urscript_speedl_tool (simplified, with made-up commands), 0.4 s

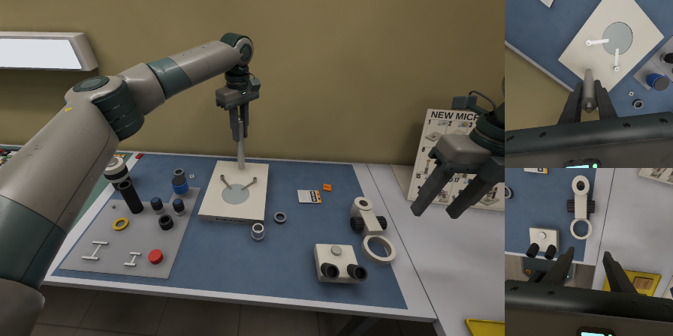R 375 365 289, 0 100 0, 100 0 -9, 60. L -42 404 630, 0 100 0, -73 0 -68, 24. Base. Camera 579, 0 66 75, 100 0 0

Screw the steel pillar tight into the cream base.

right: speedl(in_tool([0.000, 0.000, 0.000, 0.00, 0.00, 0.00]), a=5)
right: rq_move(135)
left: speedl(in_tool([0.001, 0.000, -0.002, 0.00, 0.00, -0.24]), a=5)
left: rq_move(223)
set_base([0.000, 0.000, 0.000])
